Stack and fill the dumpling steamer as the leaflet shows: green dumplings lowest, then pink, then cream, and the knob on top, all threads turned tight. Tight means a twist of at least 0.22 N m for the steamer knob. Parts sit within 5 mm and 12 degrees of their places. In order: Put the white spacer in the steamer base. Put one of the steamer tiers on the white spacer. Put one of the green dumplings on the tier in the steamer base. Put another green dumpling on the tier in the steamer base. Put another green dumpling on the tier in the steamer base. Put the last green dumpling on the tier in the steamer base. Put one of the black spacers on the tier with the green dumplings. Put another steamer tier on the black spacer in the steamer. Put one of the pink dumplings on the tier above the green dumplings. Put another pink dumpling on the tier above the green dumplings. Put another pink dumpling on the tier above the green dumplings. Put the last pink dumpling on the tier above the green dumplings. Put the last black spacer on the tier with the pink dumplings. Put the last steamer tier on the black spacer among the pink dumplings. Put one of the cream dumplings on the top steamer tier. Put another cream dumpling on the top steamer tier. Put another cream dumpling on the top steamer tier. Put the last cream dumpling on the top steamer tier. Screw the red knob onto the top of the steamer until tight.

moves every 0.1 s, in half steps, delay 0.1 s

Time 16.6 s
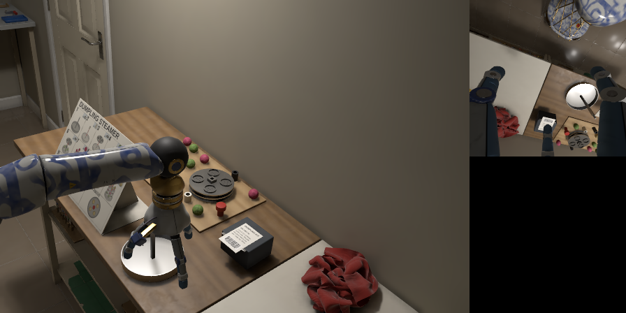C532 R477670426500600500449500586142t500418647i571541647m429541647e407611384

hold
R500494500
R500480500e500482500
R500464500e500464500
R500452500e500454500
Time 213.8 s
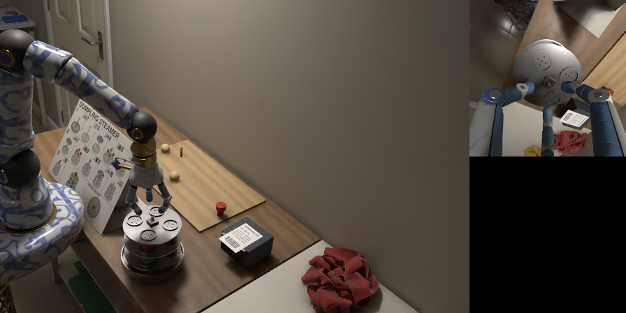C532 R457688496506600504576493565050t500467647i529516646m471517647e380591501

R527478592500506500500
R528502599500506502500
R528518601502506502500
R528526599502506500500
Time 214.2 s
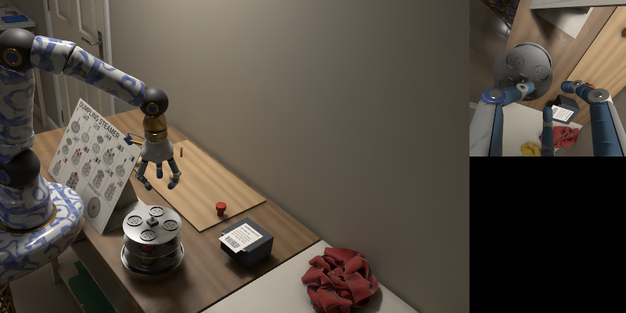C532 R463685516505600504579494561050t500467647i529516646m471517647e386593502

R526528598502506500500
R528528599502506500500
R528528597502506498500
R526528598502506498500
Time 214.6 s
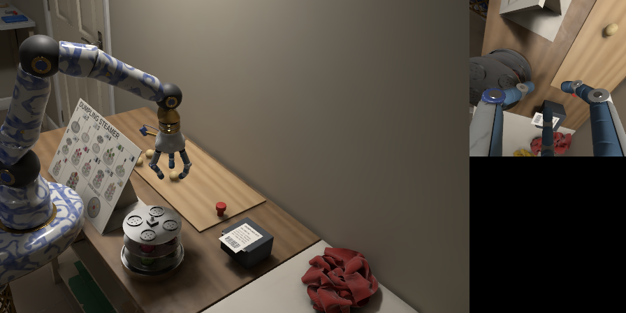C532 R469690537504600504582495557050t500467647i529516646m471517647e399597505

R522528600502506500500e562530525
R520530600502506500500
R514530599502508498500
R506530601500506498500
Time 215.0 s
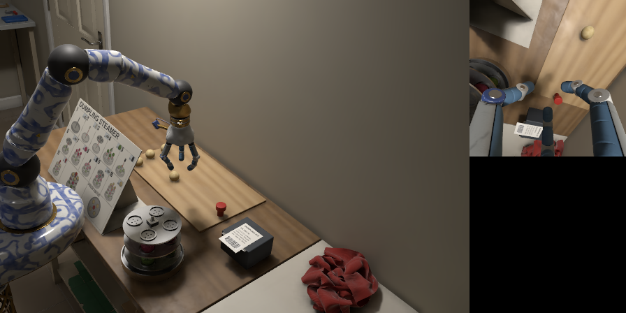C532 R473697558504600504585495553050t500467647i529516646m471517647e412603512

R496530600500506498500
R490530600502506500500
R480528599502506500500
R474530598502508498500
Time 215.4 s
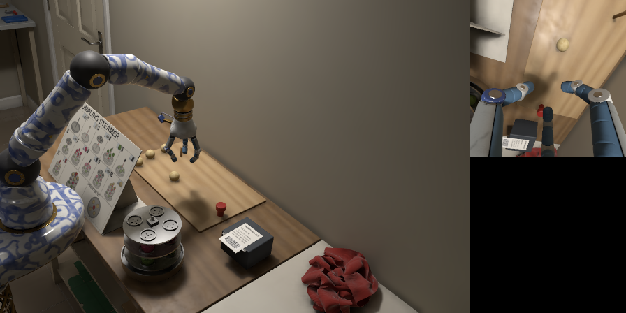C532 R472703580503600504587495549050t500467647i529516646m471517647e418611524

R468528596502508498500
R464528595502506500500
R463528593502506500500
R463528593502506500500
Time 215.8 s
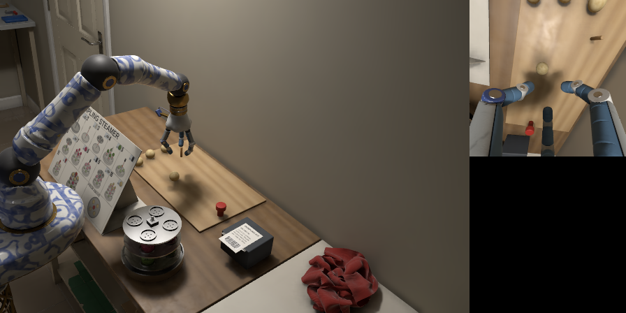C532 R466708598504600504589495545050t500467647i529516646m471517647e419616534

R462528595502506500500e501544560
R462528595502506500500e499548562
R464528593502506500500e493552566
R463528593502506498500e487554567
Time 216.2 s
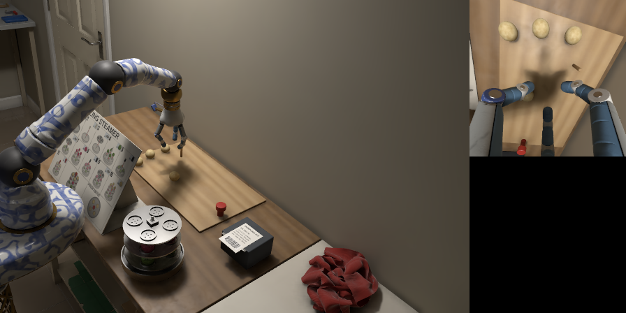C532 R457715620503600504592496540050t500467647i529516646m471517647e419628552

R465530588500506498500
R468532580500506500500
R475530560502504500500
R485526539
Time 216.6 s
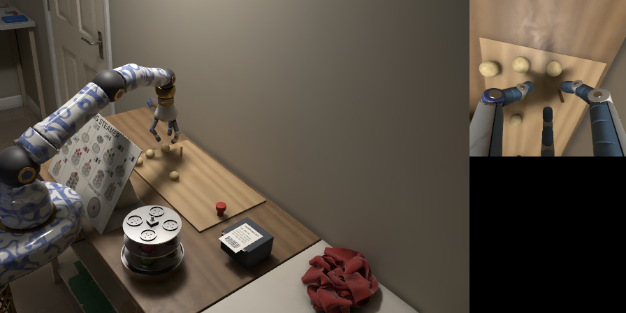C532 R450721637503600503593496536050t500467647i529516646m471517647e416639563

R495514518
R500506506
R500500500
hold
